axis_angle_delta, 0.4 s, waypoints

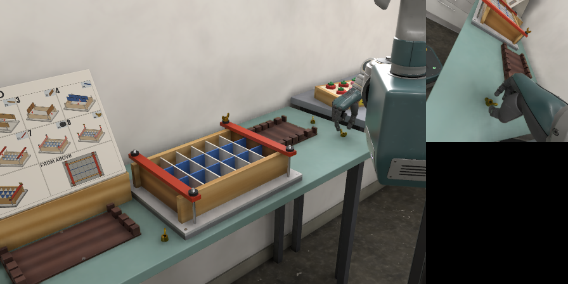R 96 -578 14, 0 0 -100, 90 44 0, 15, tips 15 26 125, 15 68 126, 6 43 75, -10 40 66, -21 39 59. Base. Camera 275 926 660, 18 -88 -43, -98 -19 -3

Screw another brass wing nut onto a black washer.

position: 0.0 -0.1 -2.0; rotation: -0.30 -0.12 0.95 1.3; gripper: 1.5; thumb: 0.0 0.0 0.0; index: 0.0 0.0 0.0; middle: 0.0 0.0 0.0; ring: 0.0 0.0 0.0; little: 0.0 0.0 0.0
base: 0.0 0.0 0.0
